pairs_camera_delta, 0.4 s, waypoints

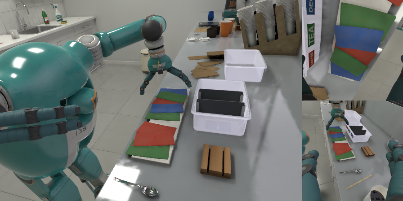R -176 25 355, 66 -15 74, 75 3 -66, 126, tips 0 -75 146, 12 74 147, -12 74 147. L 58 -42 808, 24 84 50, -97 18 16, 126, tips 0 95 132, 12 -93 134, -12 -94 134. Base. Camera 482, -8 -86 -51

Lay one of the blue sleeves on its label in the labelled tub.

R: position x=+0 y=+1 z=+1 | L: position x=+3 y=+36 z=+27 rotation rx=+0.1 ry=+0.1 rz=-0.2 thumb thumb_x=+0 thumb_y=-8 thumb_z=+5 index index_x=+0 index_y=+8 index_z=+5 middle middle_x=+0 middle_y=+9 middle_z=+5 | base forward=+0 left=+0 turn_left=+0.0
